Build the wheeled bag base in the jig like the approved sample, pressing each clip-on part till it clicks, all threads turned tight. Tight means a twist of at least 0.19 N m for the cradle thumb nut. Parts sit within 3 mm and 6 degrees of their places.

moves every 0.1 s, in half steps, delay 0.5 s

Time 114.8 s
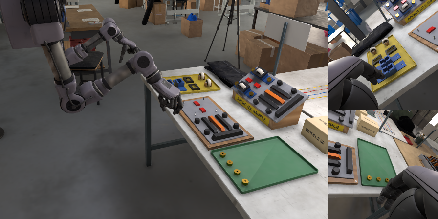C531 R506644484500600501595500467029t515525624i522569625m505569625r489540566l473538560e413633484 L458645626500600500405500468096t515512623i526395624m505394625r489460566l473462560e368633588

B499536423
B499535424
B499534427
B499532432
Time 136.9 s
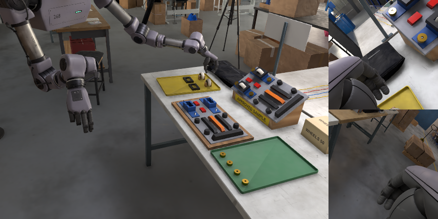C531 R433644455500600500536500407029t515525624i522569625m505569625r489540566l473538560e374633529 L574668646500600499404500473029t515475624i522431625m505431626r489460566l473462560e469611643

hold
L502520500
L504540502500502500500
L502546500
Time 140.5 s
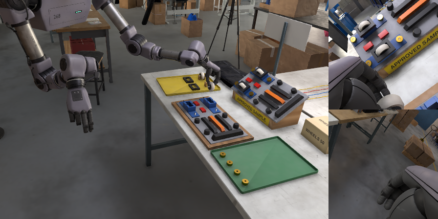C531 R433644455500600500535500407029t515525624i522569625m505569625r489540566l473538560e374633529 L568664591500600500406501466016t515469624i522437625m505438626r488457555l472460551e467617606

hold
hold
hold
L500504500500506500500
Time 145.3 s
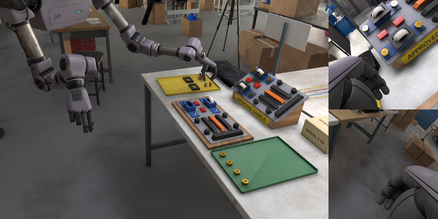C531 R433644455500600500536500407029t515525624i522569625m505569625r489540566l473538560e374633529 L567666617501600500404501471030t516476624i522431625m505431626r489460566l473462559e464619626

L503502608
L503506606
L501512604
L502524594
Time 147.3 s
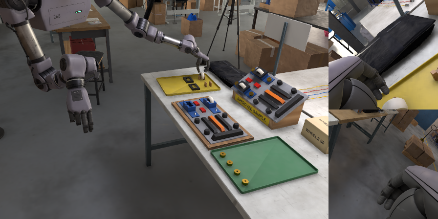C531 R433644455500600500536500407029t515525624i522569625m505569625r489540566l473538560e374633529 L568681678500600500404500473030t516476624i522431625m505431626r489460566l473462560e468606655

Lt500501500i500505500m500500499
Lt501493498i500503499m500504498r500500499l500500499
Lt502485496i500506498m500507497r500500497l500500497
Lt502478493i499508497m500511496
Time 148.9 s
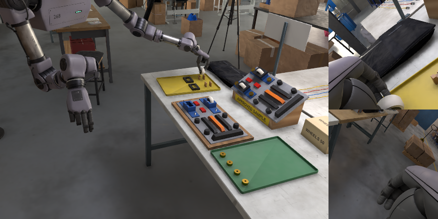C531 R433644455500600500536500407029t515525624i522569625m505569625r489540566l473538560e374633529 L567675676500600500404500473016t515470624i522438625m505439625r489460558l473462554e466606658

L474486404500498500500m500511495r500498499l500499499
L474488404500498500500
L474488402
L474490404498498502500
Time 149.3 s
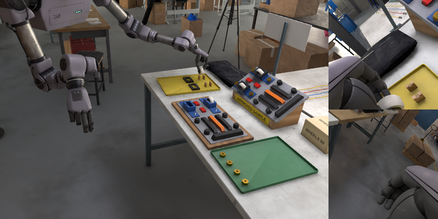C531 R433644455500600500536500407029t515525624i522569625m505569625r489540566l473538560e374633529 L562668657500600501404501472016t515470624i522438625m505439626r488459556l472461552e458610662

L472492404
L474494402500498500500
L474494402500498500500
L472496402500498500500
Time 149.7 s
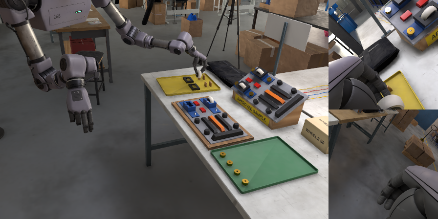C531 R433644455500600500535500407029t515525624i522569625m505569625r489540566l473538560e374633529 L556665636500600501405501470016t515470624i522438625m505439626r488457555l472460550e454617654

L472498406500498500500
L472498404
L474500404500498502500
L472504402
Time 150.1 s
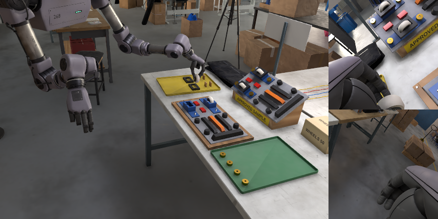C531 R433644455500600500535500407029t515525624i522569625m505569625r489540566l473538560e374633529 L551663615500600500405500468016t515470624i522438625m505439626r488457555l472460550e451625638

L472508402500498500500
L474516410500498500500
L479528424500498500500
L485534447
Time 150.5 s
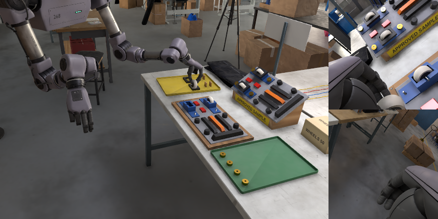C531 R433644455500600500535500407029t515525624i522569625m505569625r489540566l473538560e374633529 L545662594500600500406500467016t515470624i522438625m505439626r488457555l472460550e447629618

L493530478
L500520498
L500510504
hold
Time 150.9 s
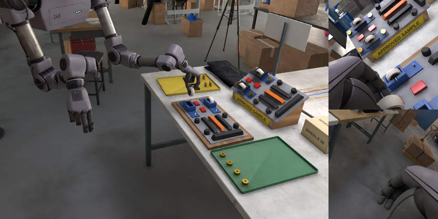C531 R433644455500600500535500407029t515525624i522569625m505569625r489540566l473538560e374633529 L539665574500600500406500465016t515470624i522438625m505439626r488457555l472460550e442628600

L500500500
hold
hold
hold
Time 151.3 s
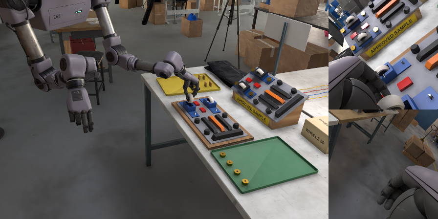C531 R433644455500600500536500407029t515525624i522569625m505569625r489540566l473538560e374633529 L538671570500600500406500465016t515470624i522438625m505439626r488457555l472460550e441627595

L500504500500502496500
L500508498500504494500
L500510498500504496500
L500510500
L500512502
L500512500
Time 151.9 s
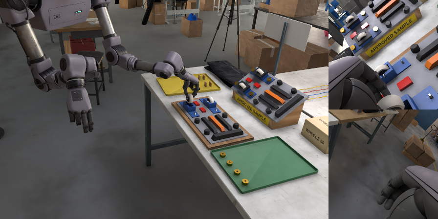C531 R433644455500600500536500407029t515525624i522569625m505569625r489540566l473538560e374633529 L538671570500600500406500465016t515470624i522438625m505439626r488457555l472460550e441627595

L500510500
L500510500
L500512500
L500512500
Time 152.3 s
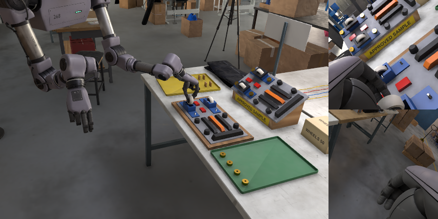C531 R433644455500600500536500407029t515525624i522569625m505569625r489540566l473538560e374633529 L538673569503600500405503467016t515470624i522438625m505439626r488457555l472460550e439628596

L500510500
L500510500
L500512500
L500512500
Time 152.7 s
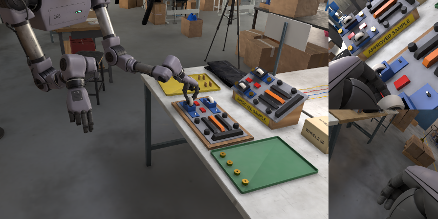C531 R433644455500600500536500407029t515525624i522569625m505569625r489540566l473538560e374633529 L538675569503600500405503467016t515470624i522438625m505439626r488457555l472460550e439628596

L500510500
L500510500
L500512500
L500512500
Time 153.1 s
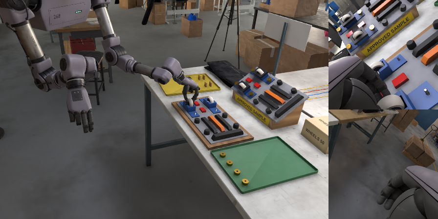C531 R433644455500600500536500407029t515525624i522569625m505569625r489540566l473538560e374633529 L538678569503600500405503467016t515470624i522438625m505439626r488457555l472460550e439628596

L500500500
hold
hold
hold
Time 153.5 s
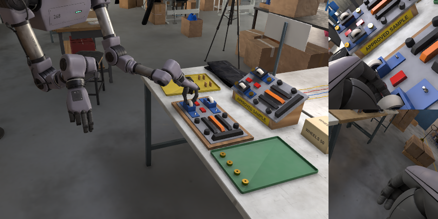C531 R433644455500600500536500407029t515525624i522569625m505569625r489540566l473538560e374633529 L538680569503600500405503467016t515470624i522438625m505439626r488457555l472460550e440628596

hold
L500502500t501484496i499508497m500508497
L500504500t500494499i500503499m500503499
Lt500501500i500499500m500499500
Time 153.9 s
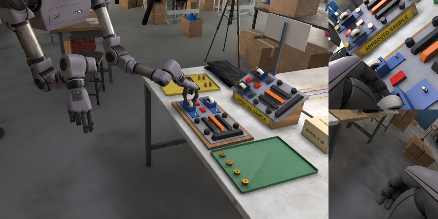C531 R433644455500600500536500407029t515525624i522569625m505569625r489540566l473538560e374633529 L538680569503600500405503467016t515470624i522439625m505439625r488457555l472460550e440628596

L498504500
Li500499500m500499500
L498500500t500500499i500499500m500499500
L500488500t500502500i500497500m500497500
L500474504t500505500i501493500m500493500r500501503l500501502
L502456526i501494500r500503506l500501504
L505450552500502500500t501501500i500498500m500498500r500503507l500501505
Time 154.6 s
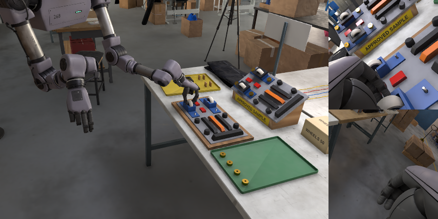C531 R433644455500600500536500407029t515525624i522569625m505569625r489540566l473538560e374633529 L538680569503600500406503467019t514472624i522438625m505438625r488457555l472460550e440628596

L507458581t501503500i500498500m500497500r500502507l500501505
L508472595t500506500i501495500m500495500l500501504
L507484603500502502500t500509500i501491500m500491500r500500503l500501504
L507492601t500511500i501489500m500489500r500500502
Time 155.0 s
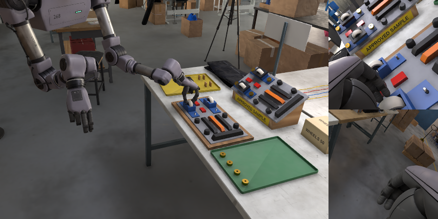C531 R433644455500600500536500407029t515525624i522569625m505569625r489540566l473538560e374633529 L538678570503600500405503467024t514474624i522434625m505435626r488457556l472460551e439628596

L509496603t500511500i501489500m500489500
L509498603500502502500t500507500
L509500605
L507500603500502500500
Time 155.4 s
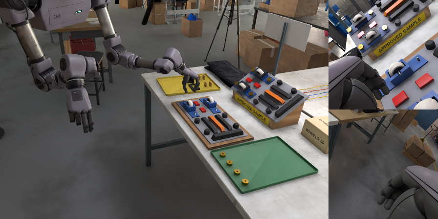C531 R433644455500600500536500407029t515525624i522569625m505569625r489540566l473538560e374633529 L539669585503600500405503468033t515478624i523430625m505429626r489460564l473462557e439630608

L508502601500502500500
L508506601
L508506601500502500500
L507508603
